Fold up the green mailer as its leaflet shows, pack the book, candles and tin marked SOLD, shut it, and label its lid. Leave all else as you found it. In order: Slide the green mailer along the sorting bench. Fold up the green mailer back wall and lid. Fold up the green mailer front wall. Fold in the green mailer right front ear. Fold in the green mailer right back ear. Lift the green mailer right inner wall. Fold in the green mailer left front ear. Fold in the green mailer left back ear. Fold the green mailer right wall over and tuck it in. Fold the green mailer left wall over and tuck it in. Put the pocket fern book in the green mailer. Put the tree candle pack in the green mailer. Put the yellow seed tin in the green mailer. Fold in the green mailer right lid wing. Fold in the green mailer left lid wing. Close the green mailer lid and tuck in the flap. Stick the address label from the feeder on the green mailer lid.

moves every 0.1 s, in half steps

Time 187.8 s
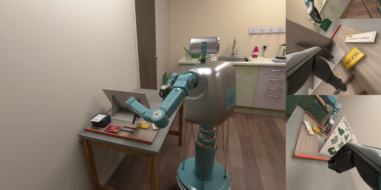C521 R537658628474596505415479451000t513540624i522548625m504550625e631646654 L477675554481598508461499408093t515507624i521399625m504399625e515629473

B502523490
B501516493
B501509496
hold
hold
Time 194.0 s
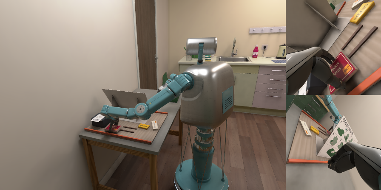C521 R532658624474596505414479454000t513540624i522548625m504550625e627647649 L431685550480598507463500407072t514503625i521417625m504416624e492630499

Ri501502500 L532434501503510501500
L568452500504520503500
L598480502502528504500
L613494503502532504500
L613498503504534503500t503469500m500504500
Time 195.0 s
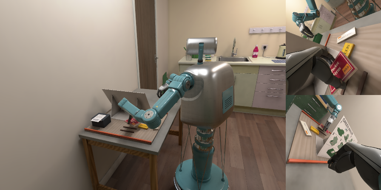C521 R532658624474596505414479454000t513540624i522548625m504550625e627646649 L471675552480596520429499430071t515503625i522416625m504417625e505629473

hold
hold
B500496502
Ri500502500 B500489505
B500481509
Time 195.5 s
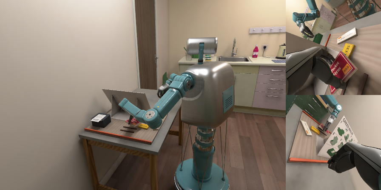C521 R532658625474596505414480453000t513540624i522548625m504550625e628646650 L472675552480596520429500429071t515503625i522416625m504417625e507629474

L501498502 B500474513
B500467516
Ri500502500 B500461519
B501455522
Lt504470500 B501449524
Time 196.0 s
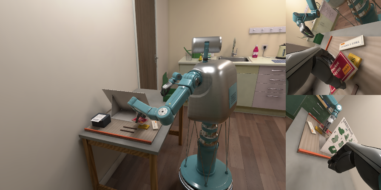C521 R541658633474596504417480447000t513540624i522548625m504550625e634646665 L485675557479596518434500425071t515503625i522416625m504417625e525629481

B501444527
B501440529
B501437531
B502435532
Lt501470500 B502433533
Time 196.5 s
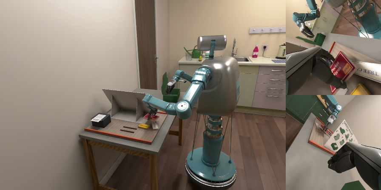C521 R556658652473596500425479437000t513540624i522548625m504550625e643646692 L510675569477596516444500417071t517503625i522416625m504417625e556629497

Ri501502500 B502431533
B502431533
B502431533
B501433533
B501435532
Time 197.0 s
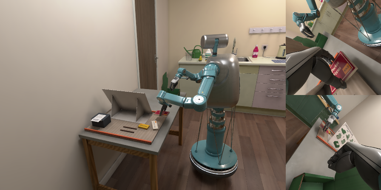C521 R568658673474596497434479428000t513540624i522548625m504550625e650646724 L534675584475596512455500410071t516503625i522416625m504417625e589629519

B501438530
Lt500470500m501503500 B502442529
B501446527
B501451524
B501457521
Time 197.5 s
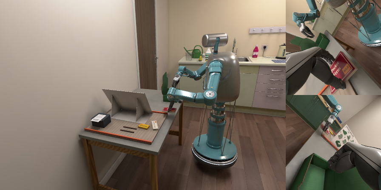C521 R576658690474596494442479422000t513540624i522548625m504550625e652646750 L551675598474596510465500406071t515503625i522417625m505417625e613629540

B500463518
B500470514
B500477511
B500484508
B500491504
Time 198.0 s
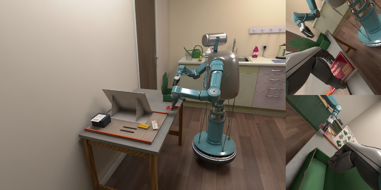C521 R578658698474596493445479419000t513540624i522548625m504550625e651646763 L558675605473596508469500405071t515503625i522417625m505417625e624629551

hold
hold
Ri500502500 Lt503470501
hold
hold
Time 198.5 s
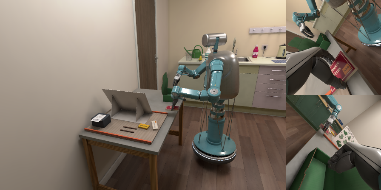C521 R578658698474596493445479419000t513540624i522548625m504550625e652646764 L558675605473596508469500405071t515503625i522417625m505417625e624629552

R516502546490510503500 L512486543
R534504593478518505500 L521472586
R544504615472522508500i500502500 L528462607
R543504613474522507500 L527464606
R540506608474522507500 L526470604
